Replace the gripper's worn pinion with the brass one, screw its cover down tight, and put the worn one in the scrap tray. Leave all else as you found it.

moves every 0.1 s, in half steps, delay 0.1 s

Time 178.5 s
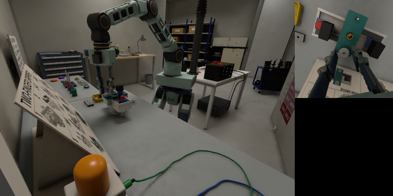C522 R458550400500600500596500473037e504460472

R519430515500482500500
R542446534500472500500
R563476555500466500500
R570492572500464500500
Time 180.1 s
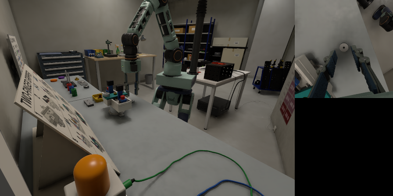C522 R483571437500600500588500547040e518442493

hold
hold
hold
R500512500500500500503
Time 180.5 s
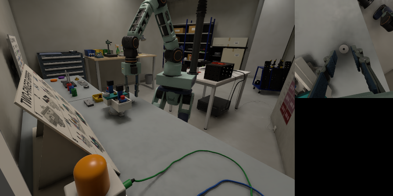C522 R483572437500600500588500547040e517443493

R500526502
R500530502500500500496
R500524500
R500520500
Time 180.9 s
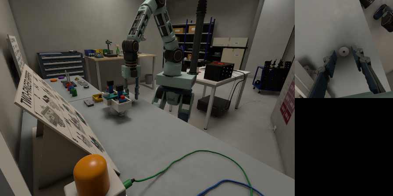C522 R483577438500600500588500547037e515445491

R500520502e483510497
hold
R500504500
R500500500
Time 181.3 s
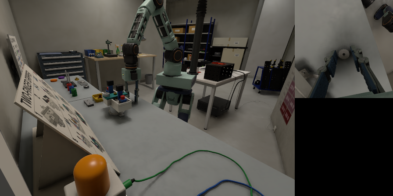C522 R483580438500600500588500547037e512446490

R500500500500500500463
hold
hold
hold
hold
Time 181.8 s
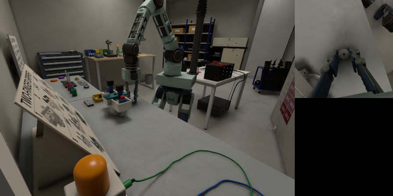C522 R483580438500600500588500547026e512446490

hold
hold
hold
R500476500
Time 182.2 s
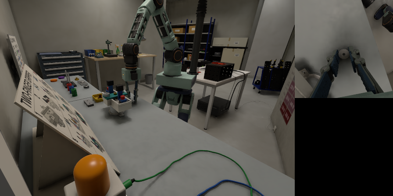C522 R483580438500600500588500547026e512446490

R500450500500498500500
R500424500500490500500
R500408498500480500500
R497400492502472498500
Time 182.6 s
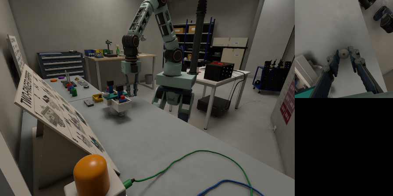C522 R483565438499600499585501553026e520440496

R493398481502466498500
R483416454500468500500
R475440429500476500500
R471468418502486500500
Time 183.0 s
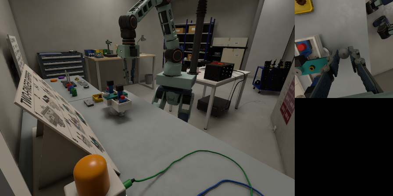C522 R480548431499600500572501569026e524439498

R470488416
R478498435
R483500456498500500500
R490500477
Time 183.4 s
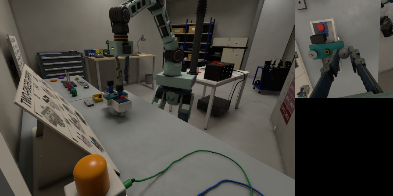C522 R475545414500600501569499572026e513446488

hold
hold
hold
R500510500
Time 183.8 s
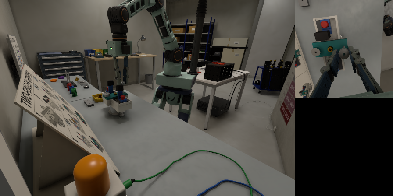C522 R474545414500600500569500572026e513447487

R500520500
R500524500
R502522500
R502516500
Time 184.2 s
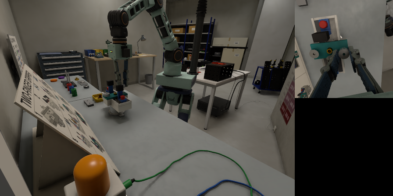C522 R474549414500600500569500572026e512447487

R500510500
R500510500
R500512500
R500514500
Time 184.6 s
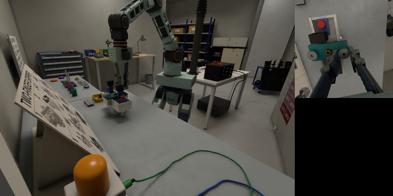C522 R474552413500600500569500572026e511448486

R500514500
hold
hold
hold
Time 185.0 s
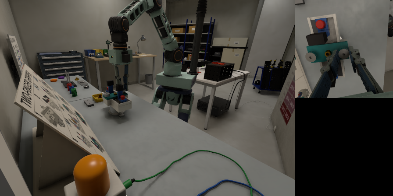C522 R474554413500600500569500572026e510448486

R500502500500542500500
R500504500500584500500
R500504500500600500500
R500504500500602500500
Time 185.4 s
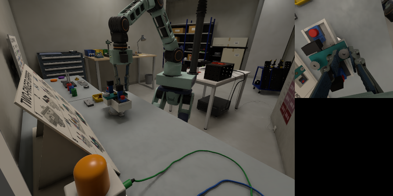C522 R474554413500600500592500540026e512448484

R500504500500602500500
R500504500500602500500
R500504500500600500500
R498504500500600500500
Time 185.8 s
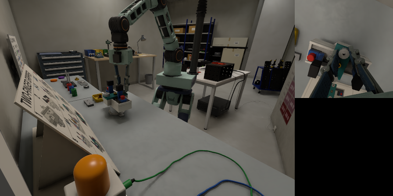C522 R474554413500600500590500457026e517447481

R498504500500602500500e511500490
R498504500500600500500
R498504500500602500500
R498504500500600500500
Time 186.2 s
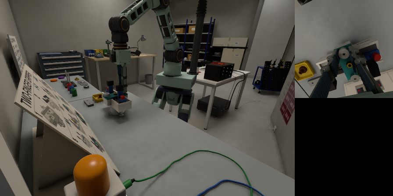C522 R474554413500600500535500406025e521447479

R498504500500600500500
R498504500500600500500
R498504500502604500500
R498504500502602500500
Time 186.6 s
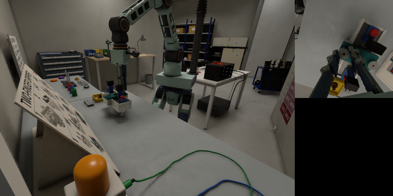C522 R474554413500600500461500408025e524447476

R498504502500602500500
R498502502500602500500
R498502502502600500500
R498502502502600500500
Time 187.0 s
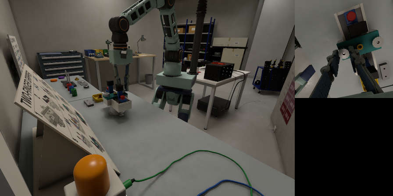C522 R474554413500600500409500459025e527447473

R498502500500602500500
R498502500500594500500e511502490
R498502500500558500500
R498502500500522500500
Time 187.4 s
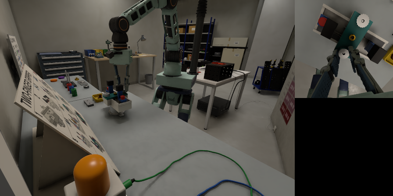C522 R474554413500600499402500522025e530447471

hold
hold
R498502500502498500514
R498502500502498500510
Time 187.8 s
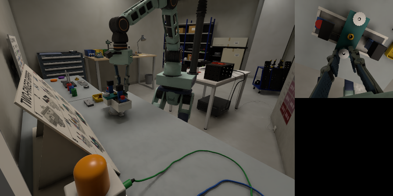C522 R474554413500600500403500523025e530447471

hold
hold
R502500500498492500500
R500500500498454500500
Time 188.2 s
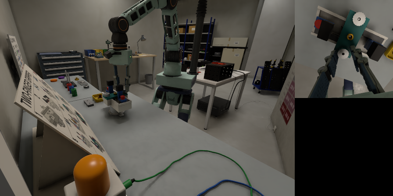C522 R474554414500600500402500522035e530447470

R500500500500414500500
R500500500500394500500
R500500500500390500500
R500500500500390500500
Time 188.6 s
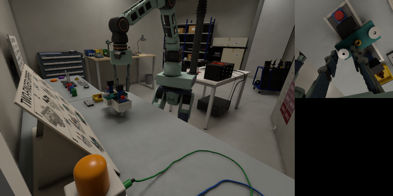C522 R474554414500600500413500450035e527447473

R500500500500392500500
R500500500500392500500
R500500500500390500500
R500500500500392500500
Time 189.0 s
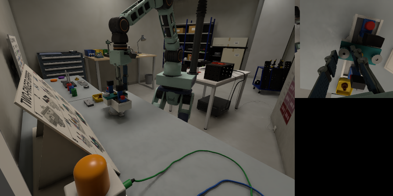C522 R474554414500600500468500405035e524447475

R502500500500390500500
R502500500500390500500e477500518
R500500500500390500500
R498500500500390498500
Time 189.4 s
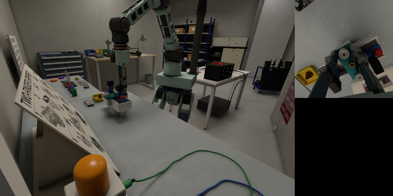C522 R474554414499600500556500417035e519446480

R500500498500390498500
R500500500500392500500
R502500500500390500500
R502500500500390500500
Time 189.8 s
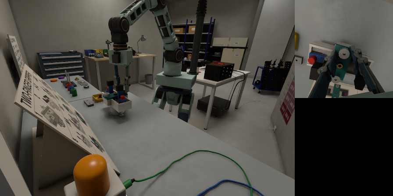C522 R474554413500600500599500487035e515447482

R500500500500392500500
R500500502500390500500
R500500500500388500500
R500500500500390500500
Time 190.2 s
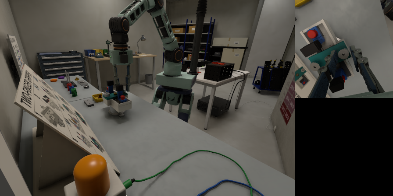C522 R475554414500600500577500564035e511448485

R500500500500392500500
R500500500500390500500e471512519
R500500500500390500500
R498500500500390500500
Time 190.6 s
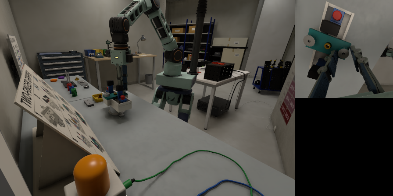C522 R474554413500600500505500600035e506450489

R500500500500392500500
R500500500500390500500
R500502500500396498500
R500500500500436498500
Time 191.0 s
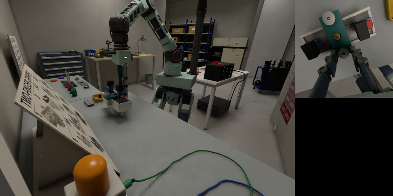C522 R474554414500600500439500579035e502452491

R500500500500476500500
hold
R502500500500502500465
hold
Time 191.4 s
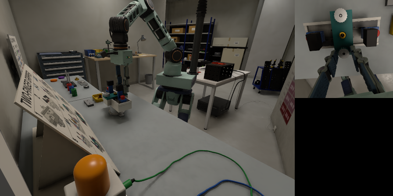C522 R474554413500600500425500566032e499453492

R500500500
hold
hold
hold
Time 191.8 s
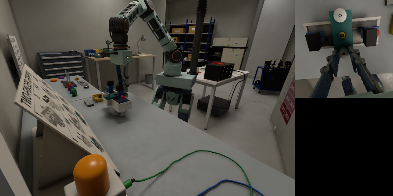C522 R474554414500600500425500566026e499453492

R500500500500508500500
R500500500500546500500
R500500500500586500500
R500500500500604500500
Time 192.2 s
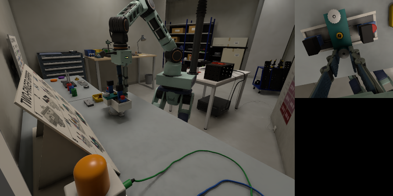C522 R474554413500600500451500587026e502452491

R500500500500610500500
R500500500500612500500
R500500500500610500500
R500500500500608500500
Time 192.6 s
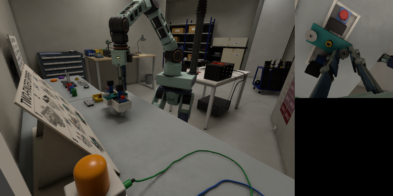C522 R475554413500600500530500595026e508449487

R498500502502610500500
R498500502502612500500
R500500502500612500500
R500500502502610500500
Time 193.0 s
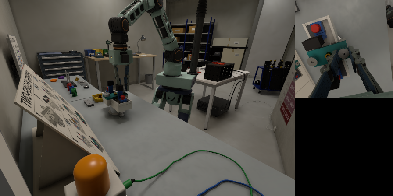C522 R474554413500600499591500541026e513448484

R500500502502608500500e514498488
R500500502502610500500
R500500502502608500500
R500500502502612500500
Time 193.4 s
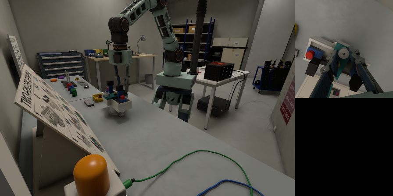C522 R474554413500600500592500461026e517447481

R500500502500610500500
R502500502500610500500
R502500502500608500500
R502500502500608500500
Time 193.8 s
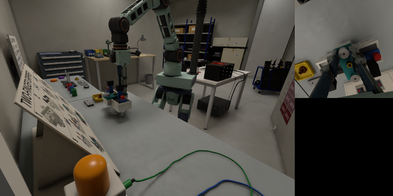C522 R474554413500600500533500406026e521447478

R502500502500608500500
R502500502500610498500
R502500500500610498500
R502500500500610500500
